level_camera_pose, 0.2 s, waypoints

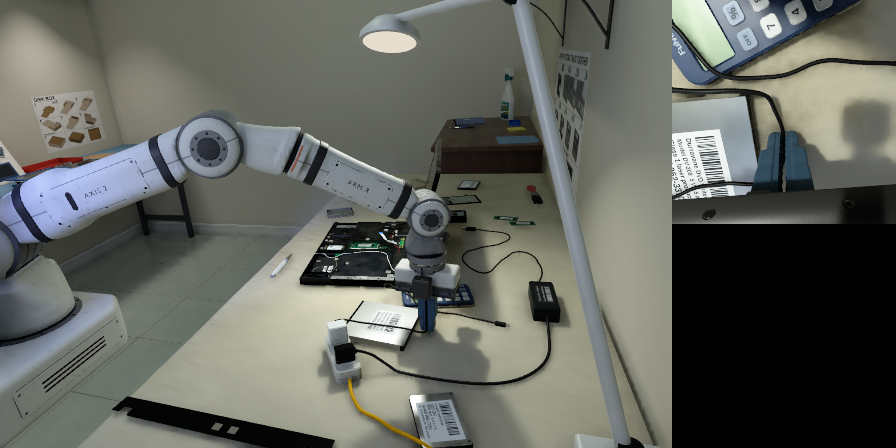R 133 490 729, 0 100 0, 90 0 -43, 3. Base. Camera 505, -3 35 94, 100 9 0
R533622432500600500590500457003 B500500500

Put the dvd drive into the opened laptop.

R533622432500600500591500458016
